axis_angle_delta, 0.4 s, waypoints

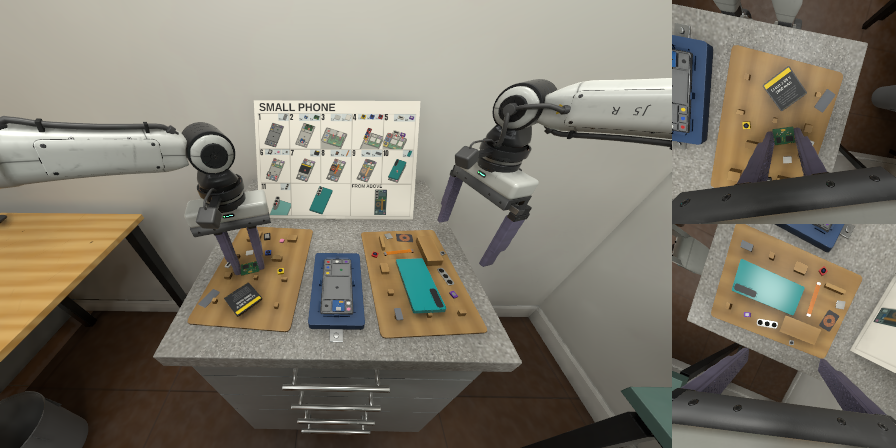R 532 -273 67, 0 0 -100, 96 28 0, 128. L 494 187 18, 0 0 -100, -30 95 0, 37. Base. Head 0 40. Camera 155 0 418, 76 0 -64, 0 -100 0

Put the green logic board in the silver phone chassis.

right position: 0.0 0.0 0.0; rotation: 0.22 0.27 0.94 0.1
left position: -0.3 -4.1 3.7; rotation: -0.49 -0.19 -0.85 0.6; gripper: 3.5
base: 0.0 0.0 0.0
head: 0.1 0.0
